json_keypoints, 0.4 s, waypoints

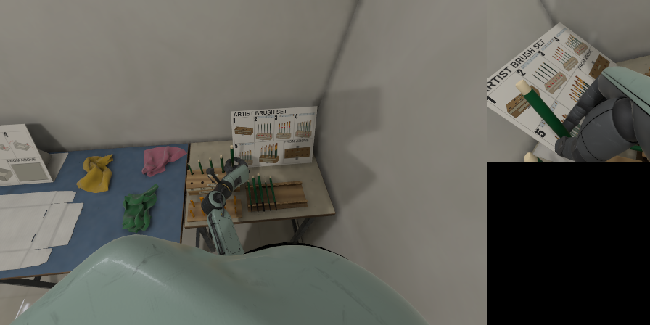R 474 430 927, 51 75 -42, 82 -57 -3, 1, tips 19 42 149, 21 69 150, 8 54 75, -14 52 68. Base. Head 40 54. Camera 86 46 1677, 45 37 -81, 64 -77 0
{"arm": {"points": [413.3, 340.0, 976.8, 465.6, 436.5, 927.0, 483.0, 424.4, 926.4], "thumb": [19.0, 41.6, 148.7], "index": [21.5, 69.4, 150.1], "middle": [8.5, 54.5, 75.4], "ring": [-14.3, 51.7, 67.7]}, "base": [0.0, 0.0, 0.000], "head": [0.692, 0.951]}

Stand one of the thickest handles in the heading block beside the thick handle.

{"arm": {"points": [413.6, 340.4, 933.5, 466.4, 436.5, 883.6, 482.8, 425.1, 883.1], "thumb": [20.1, 51.1, 145.7], "index": [22.5, 61.3, 147.5], "middle": [8.4, 54.5, 75.3], "ring": [-14.3, 51.8, 67.7]}, "base": [0.1, 0.0, 0.000], "head": [0.690, 0.951]}
